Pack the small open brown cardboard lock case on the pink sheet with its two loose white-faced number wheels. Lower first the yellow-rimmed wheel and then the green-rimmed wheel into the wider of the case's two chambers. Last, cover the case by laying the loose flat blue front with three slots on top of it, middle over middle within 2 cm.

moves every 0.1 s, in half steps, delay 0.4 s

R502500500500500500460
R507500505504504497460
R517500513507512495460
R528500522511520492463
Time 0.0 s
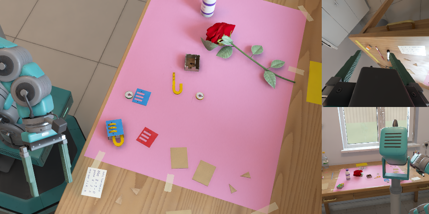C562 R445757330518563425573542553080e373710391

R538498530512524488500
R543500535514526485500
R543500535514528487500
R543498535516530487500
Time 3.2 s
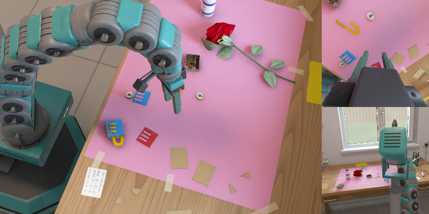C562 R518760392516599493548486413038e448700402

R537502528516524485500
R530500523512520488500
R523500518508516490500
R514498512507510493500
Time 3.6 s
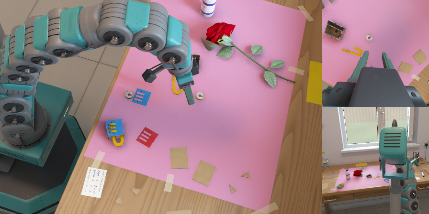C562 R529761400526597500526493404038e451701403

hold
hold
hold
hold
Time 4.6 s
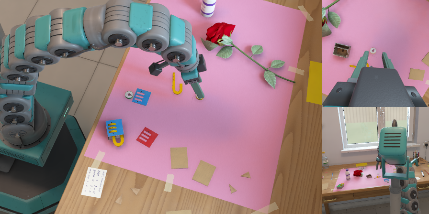C562 R536762406534594504511501401038e452702403

R505536505
R505544507
R507538507500500498500
R505534505
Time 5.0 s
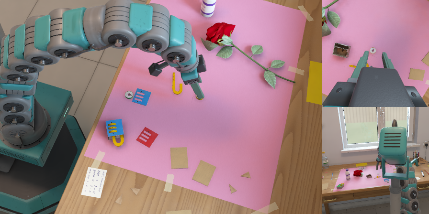C562 R536762405534594504511501401038e451702403

R505528503
R504518501
R500510502
R500508502
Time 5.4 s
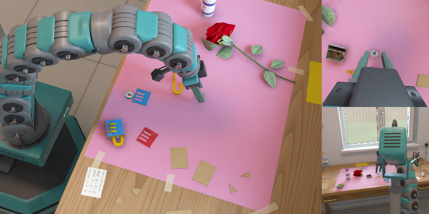C562 R538772407534594504511500401035e453705404

hold
hold
R500504500
R500500500500500500495
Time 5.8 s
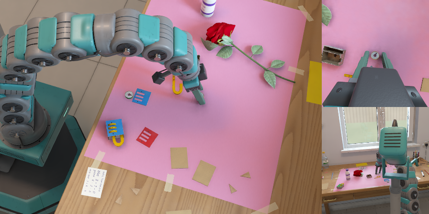C562 R539775408535594504511500401035e453706404

hold
R500498500500500500495
hold
R498498500
R498498498500500500495
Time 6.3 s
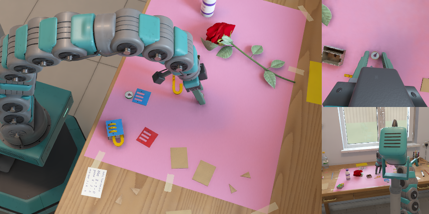C562 R539775408535594504511500401035e454706404

hold
R498498498500500500495
hold
R498498498500500500495
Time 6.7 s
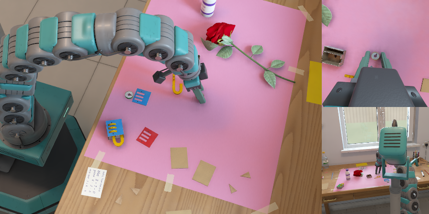C562 R539775408534594504511500401026e454706404

hold
R498498500500500498495
R498498500500500498504
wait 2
R498472498
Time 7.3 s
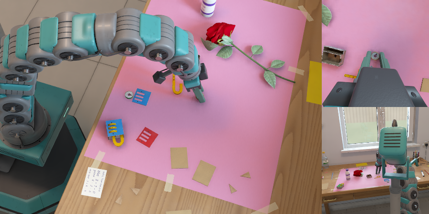C562 R539775408534594504511500401023e454706404

R496448503502500500500
R492438526510506500500
R487446553518510501500
R482464574524512500500
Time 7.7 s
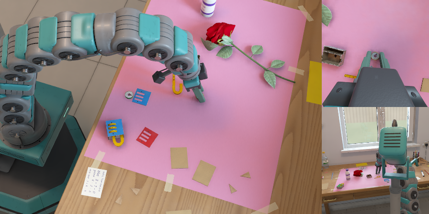C562 R539775408535594504511500401023e453706404

R480484585531514501500
R479494581531514501500e483500493
R484496572527514501500
R486498557523510502500
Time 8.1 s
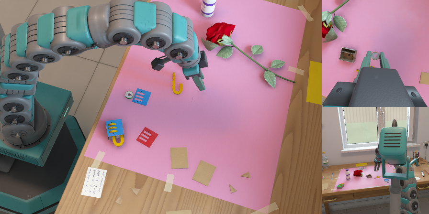C562 R537763414535593509507507400023e452703406

R489500541516506501500
R493498519
R497496505502502500500
hold
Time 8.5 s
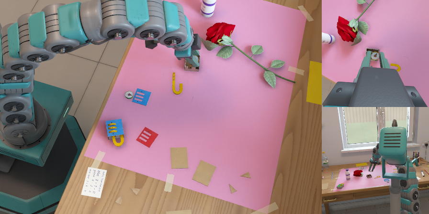C562 R534761431536590524496527404023e448702406

hold
hold
hold
R498510498501502492500
